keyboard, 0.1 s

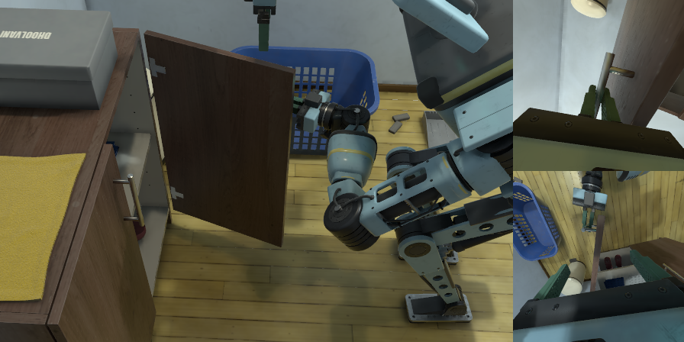R 24 736 1073, 0 100 0, -5 0 -100, 110. L 64 975 1110, -90 2 44, -44 0 -90, 12. Camera 1628, 1 75 66, 100 -1 0

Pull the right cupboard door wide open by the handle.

L> z17
